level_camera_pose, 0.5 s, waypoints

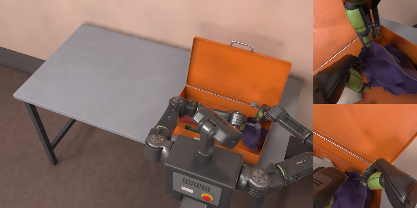R 503 1464 1216, -25 96 11, 37 -1 93, 0, tips 15 40 125, 23 49 125, 4 50 125, -13 47 121, -28 49 109. L 419 1527 1192, 4 100 0, -40 2 -92, 45, tips 15 -17 125, 21 -77 125, 4 -77 125, -13 -78 121, -28 -79 109. Base. Camera 1562, -2 74 67, 100 2 0
R626866554475596511537499593000t500500500i500500500m500500500r500500500l500500500 L605882548504600500460502408045t500500500i500500500m500500500r500500500l500500500 B500500500

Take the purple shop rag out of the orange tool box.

Rt503529487i496486494m501493497r500501500 L605886548504600500460502408045t500499500l500501500
